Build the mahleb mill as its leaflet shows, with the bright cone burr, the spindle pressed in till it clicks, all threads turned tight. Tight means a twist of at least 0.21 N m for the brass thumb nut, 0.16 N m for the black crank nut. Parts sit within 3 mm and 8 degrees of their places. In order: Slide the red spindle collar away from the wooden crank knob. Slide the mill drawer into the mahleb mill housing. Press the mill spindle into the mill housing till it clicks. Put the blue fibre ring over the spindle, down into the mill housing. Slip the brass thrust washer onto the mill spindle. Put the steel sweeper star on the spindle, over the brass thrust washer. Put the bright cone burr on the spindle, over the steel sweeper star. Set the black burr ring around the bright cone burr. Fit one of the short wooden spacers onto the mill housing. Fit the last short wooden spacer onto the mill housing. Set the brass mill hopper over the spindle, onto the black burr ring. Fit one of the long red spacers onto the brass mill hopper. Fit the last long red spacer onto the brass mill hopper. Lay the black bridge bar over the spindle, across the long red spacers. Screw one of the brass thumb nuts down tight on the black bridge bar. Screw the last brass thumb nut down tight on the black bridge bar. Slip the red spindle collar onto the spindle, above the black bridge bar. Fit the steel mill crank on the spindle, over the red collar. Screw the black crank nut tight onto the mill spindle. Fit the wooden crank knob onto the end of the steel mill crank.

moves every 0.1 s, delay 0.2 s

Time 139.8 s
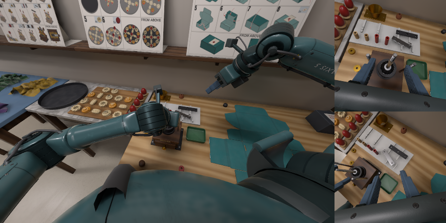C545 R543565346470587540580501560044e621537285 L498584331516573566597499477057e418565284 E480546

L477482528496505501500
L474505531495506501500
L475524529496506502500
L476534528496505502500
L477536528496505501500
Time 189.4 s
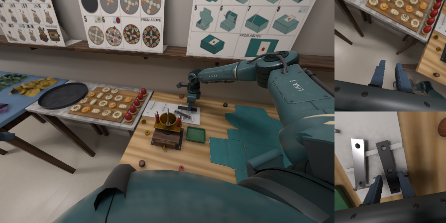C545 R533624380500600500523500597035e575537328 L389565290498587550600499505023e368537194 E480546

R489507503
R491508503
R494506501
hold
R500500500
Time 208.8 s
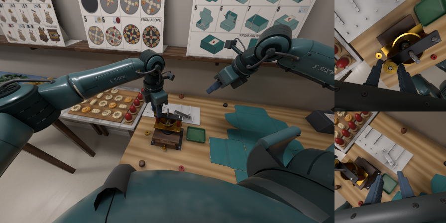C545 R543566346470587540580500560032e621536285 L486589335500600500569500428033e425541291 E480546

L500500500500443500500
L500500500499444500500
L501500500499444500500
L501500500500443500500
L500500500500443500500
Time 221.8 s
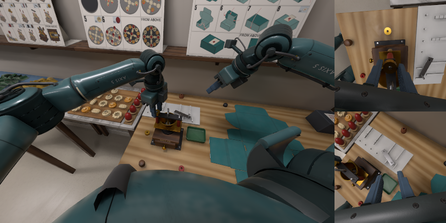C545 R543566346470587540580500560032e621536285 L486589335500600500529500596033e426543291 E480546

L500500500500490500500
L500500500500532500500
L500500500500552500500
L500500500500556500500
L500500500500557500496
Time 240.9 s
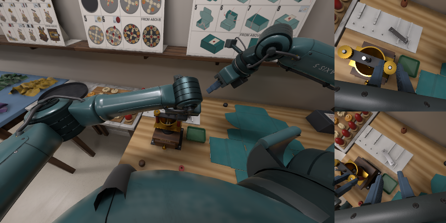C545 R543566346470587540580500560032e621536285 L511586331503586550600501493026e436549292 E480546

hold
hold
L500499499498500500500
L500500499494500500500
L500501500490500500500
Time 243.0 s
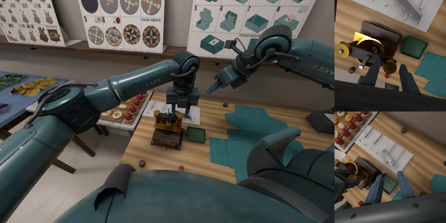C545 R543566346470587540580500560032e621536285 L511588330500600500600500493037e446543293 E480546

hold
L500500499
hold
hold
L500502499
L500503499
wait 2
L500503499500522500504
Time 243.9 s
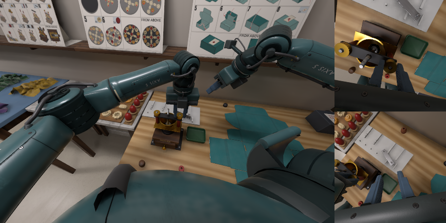C545 R543566346470587540580500560032e621536285 L511588330500600500600500493026e446543293 E480546

L500503499500545500500
L500503499500555500500
L500503499500556501500
L499503499500556501500
L499503499500556501500
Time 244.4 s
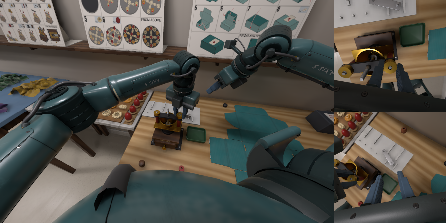C545 R543566346470587540580500560032e621536285 L511588330500600501570500429027e445542293 E480546

L499503499499556501500
L500503499499556501500
L500503500500555500500
L500502499500556500500
L500502499500556500500
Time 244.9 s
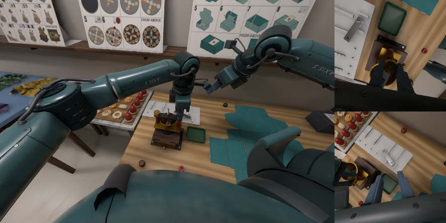C545 R543566346470587540580500560032e621536285 L511589330500600500477500403025e445540293 E480546

L500502499500556500500
L500502499500556501500
L500502499500556501500e502502500
L500502499500556500500
L500502499500556500500
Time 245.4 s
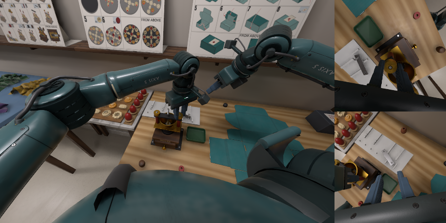C545 R543566346470587540580500560032e621536285 L511588330500600500405500469025e445539293 E480546

L500502499501556501500
L500502499501556500500
L500502499500556500500
L500502499500549501510
L499502499500512501508
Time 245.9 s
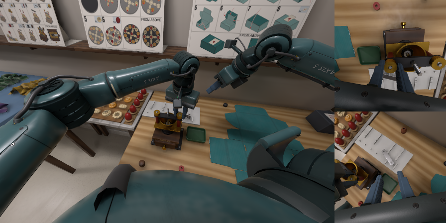C545 R543566346470587540580500560032e621536285 L511588330501600500423500564025e445538293 E480546

L500501500500472500500
L500500500500452500500
L500500500500448500500e502505500
L500500500500448500500
L500500500500447499500
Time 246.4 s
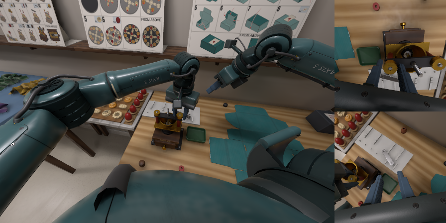C545 R543566346470587540580500560032e621536285 L511589330500600500405500531033e445539293 E480546

L500500500500447499500
L500500500500448500500
L500500500499448500500
L500500500500448500500
L500500500500447500500
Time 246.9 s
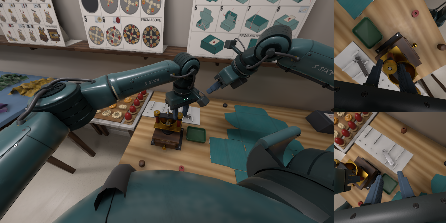C545 R543566346470587540580500560032e621536285 L511589330500600500421500439033e445540293 E480546

L500500500500447500500
L500500500500448499500
L500500500500448499500
L500500500500448500500e499505499
L500500500500448500500
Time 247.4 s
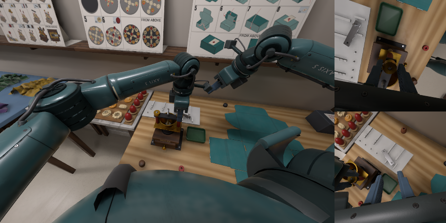C545 R543566346470587540580500560032e621536285 L511589330500600500506500400033e445541293 E480546

L500500500500448500500
L500500500500447500500
L500500500500447499500
L500500500500448499500
L500500500500448500500
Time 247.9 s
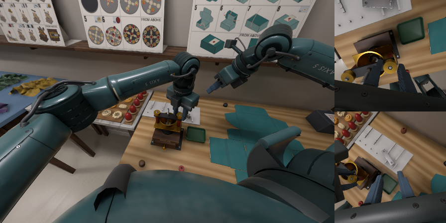C545 R543566346470587540580500560032e621536285 L511589330500600501586500448033e445542293 E480546

L500500500499448500500e504506500
L500500500499447500500
L500501500500447500500e499496500
L500500500500448500500
L500499500500455500489
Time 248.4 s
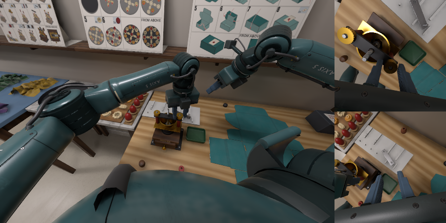C545 R543566346470587540580500560032e621536285 L511589330500600500591500541033e445543293 E480546

L500500500500490500500
L500500500500529500500
L499500500500549500500
L500500500500553500500
L500500500500553500496
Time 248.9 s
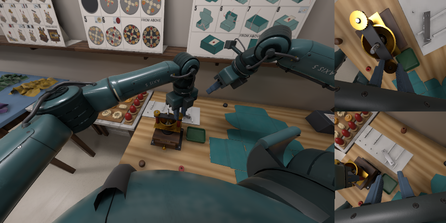C545 R543566346470587540580500560032e621537285 L511589330500600500592500539025e445542293 E480546

L500500500501553500500
L500500500501552500500
L500500500500552500500
L500500500500552500500
L500500500501553500500
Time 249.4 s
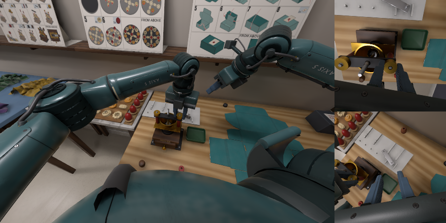C545 R543566346470587540580500560032e621537285 L511589330500600500584500446025e445540293 E480546

L500500500501553500500
L500500500500552501500
L500500500500552501500
L500500500501549500500
L500500499501531500500
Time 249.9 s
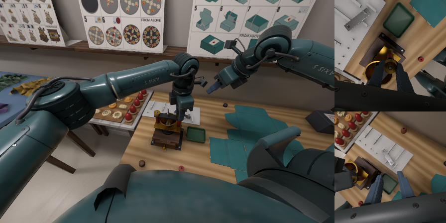C545 R543566346470587540580500560032e621537285 L511589330500600500503500400025e445539293 E480546

L500500499500512500500
hold
hold
L500500499500521500500
L500500499500543500500
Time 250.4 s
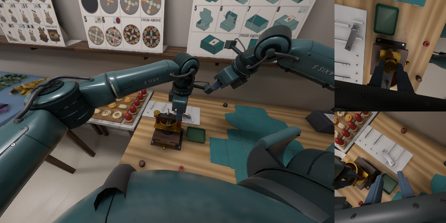C545 R543566346470587540580500560032e621536285 L511589330500600500475500403025e445539293 E480546

L500500499500552500500
L500500499500552501500
L500500499500552501500
L500500499500553500500
L500500499500553500500
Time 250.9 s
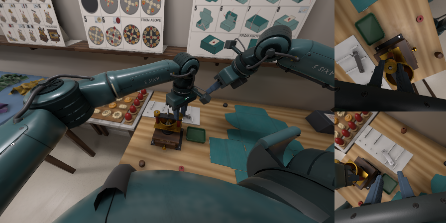C545 R543566346470587540580500560032e621536285 L511589330500600500410500457025e445538293 E480546

L500500499500553500500e500502501
L500500499500552500500
L500500499500552500500
L500500499500553500500
L499500499501546500510
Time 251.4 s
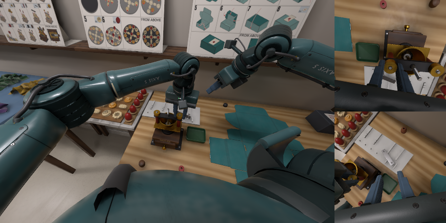C545 R543566346470587540580500560032e621536285 L511589330500600500413500550025e445538293 E480546

L499500499500510500508
L500499500500471500500
L501500500500451500500
L500500500500447500500
L500500500500447500500e500503501
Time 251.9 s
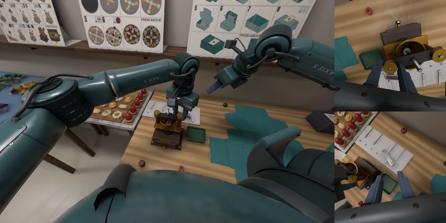C545 R543566346470587540580500560032e621536285 L511589330500600500412500548033e445537293 E480546

L500500500500448500500
L500500500500448500500
L500500500500448500500
L500500500500448499500
L500500500500447499500
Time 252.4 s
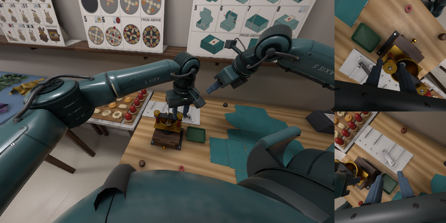C545 R543566346470587540580500560032e621536285 L511589330500600500411500455033e445538293 E480546

L499500500500447500500
L500500500500448500500e502503500
L500500500500448499500
L500500500500448499500
L500500500500447500500
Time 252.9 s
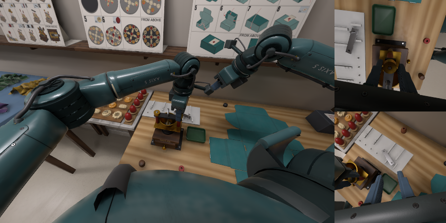C545 R543566346470587540580500560032e621536285 L511589330500600500486501401033e445539293 E480546

L500500500499447500500
L500500500500448500500
L500500500500448500500
L500500500500448500500e499505499
L500500500500448499500
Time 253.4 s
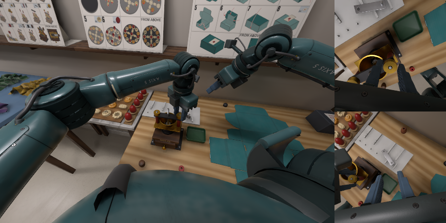C545 R543566346470587540580500560032e621536285 L511589330500600500574500433033e445539293 E480546

L500500500500448499500
L500500500500447500500
L500500500499447500500
L500500500499448500500
L500500500500448500500
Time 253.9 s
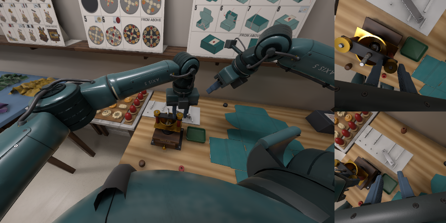C545 R543566346470587540580500560032e621536285 L511589330500600500597500523033e445541293 E480546

L500500500500455500489
L500500500500490500500
L500500500500529500500
L500500500500549500500
L500500500500553500500
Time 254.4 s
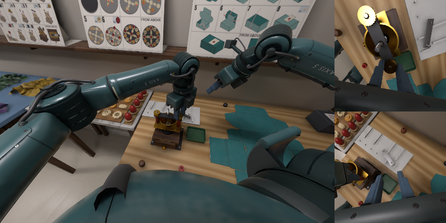C545 R543566346470587540580500560032e621536285 L511589330500600500583500556026e445541293 E480546

L500500500501553501496
L500500499501552500500
L500500499500552500500
L500500499500553501500e502502500
L500500499500553500500
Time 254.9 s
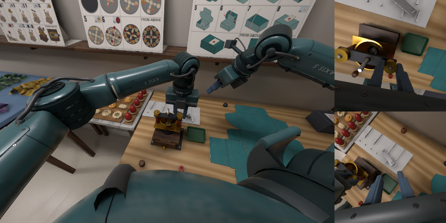C545 R543566346470587540580500560032e621536285 L511589330500600500593500463025e445539293 E480546

L500500499500552500500
L500500499500552500500
L500500499500553500500
L500500499500553501500
L500500499500552501500
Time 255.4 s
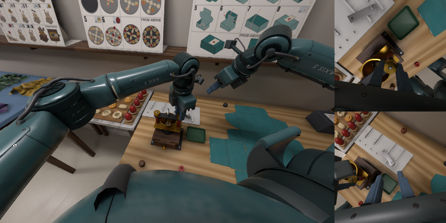C545 R543566346470587540580500560032e621536285 L511589330500600500522500402025e445540293 E480546

L500500499500552500500
L500500499500553500500
L500500499500553500500
L500500499500552500500
L500500499501552500500
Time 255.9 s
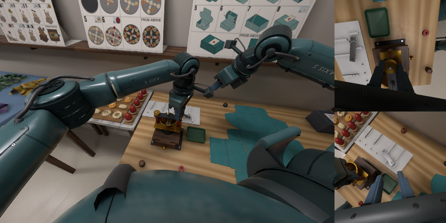C545 R543566346470587540580500560032e621536285 L511589330500600500432500427025e445538293 E480546

L500500499501553500500
L500500499500553500500
L500500499500549500500
L500500499500531500500
hold
